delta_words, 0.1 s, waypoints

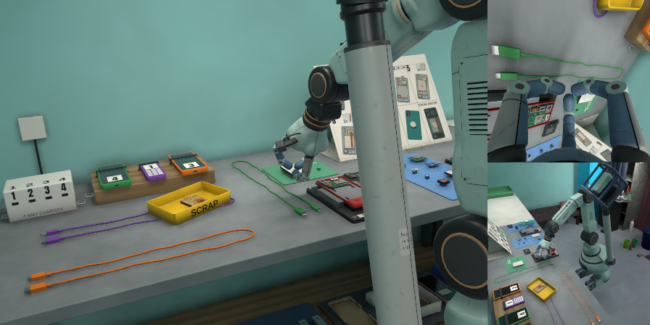R 95 366 1016, -29 86 42, -13 -47 87, 10, tips 0 -15 132, 10 6 131, -11 6 131. Base. Camera 440, -2 32 95, 100 6 0

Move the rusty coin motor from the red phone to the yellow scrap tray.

R right 41 down 6 away 1 tipnear 3 ccw 2 tipright 5 close 1t500500501i502501501m498501501 B500500500
